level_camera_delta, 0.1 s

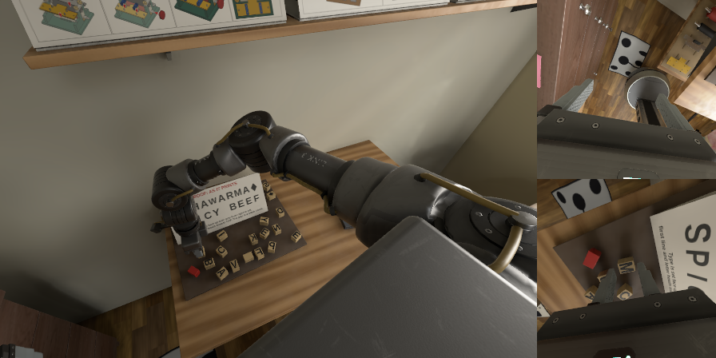R -226 688 339, 0 100 0, -31 0 95, 38. L -483 540 9, 0 100 0, 82 0 57, 110. Base. Head -35 47. Camera 743, 0 73 68, 100 0 0

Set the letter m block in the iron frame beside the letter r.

R502516501 L500500500 B500500500
